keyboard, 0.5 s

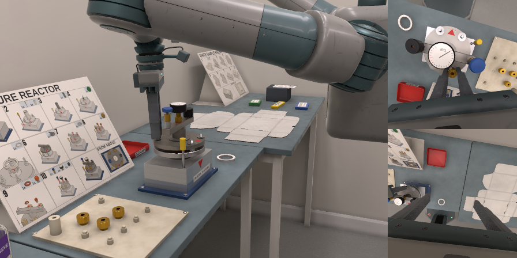R -29 45 1262, 0 100 0, 41 0 91, 128. L -102 275 969, 3 100 1, -2 1 -100, 24. Base. Camera 414, 0 27 96, 100 2 0

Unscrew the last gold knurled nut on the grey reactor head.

L> r1 k2 q48 x24
